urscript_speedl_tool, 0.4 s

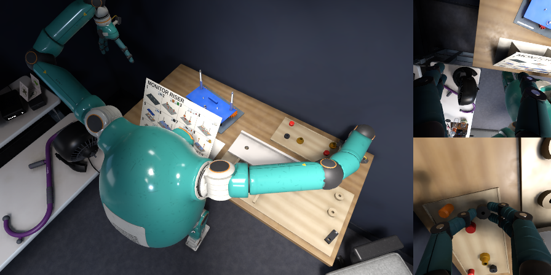R 564 990 487, 0 100 1, -73 1 -69, 18, tips 0 -18 145, 12 16 146, -12 18 146. L -406 660 854, 0 100 -1, 88 -1 -48, 126, tips 0 75 145, 12 -74 147, -12 -74 147. Base. Camera 1876, -2 84 54, 100 3 0

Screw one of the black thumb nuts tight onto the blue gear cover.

speedl(in_tool([-0.187, 0.076, -0.075, 0.01, -0.01, -0.32]), a=5) # right
rq_move(248) # right
set_thumb([0.000, 0.000, 0.000]) # right
set_index([0.000, 0.000, 0.000]) # right
set_middle([0.000, 0.000, 0.000]) # right
speedl(in_tool([0.000, 0.000, 0.000, 0.00, 0.00, 0.00]), a=5) # left
rq_move(0) # left
set_thumb([0.000, 0.000, 0.000]) # left
set_index([0.000, 0.000, 0.000]) # left
set_middle([0.000, 0.000, 0.000]) # left
set_base([0.000, 0.000, 0.000])
